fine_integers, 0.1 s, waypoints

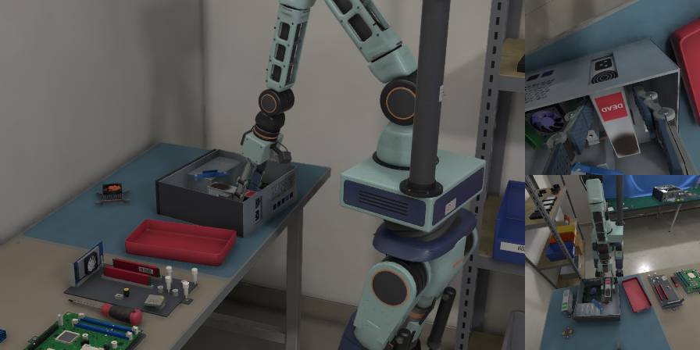R 444 65 88, 32 4 -95, -11 99 0, 58. Base. Camera -775 1574 945, 56 -73 -38, -79 -61 0
44361,6550,8804,-1598,28141,278,5771,0,0,0

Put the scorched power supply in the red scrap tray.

44338,6542,8816,-1709,28137,294,1105,23,-5,0
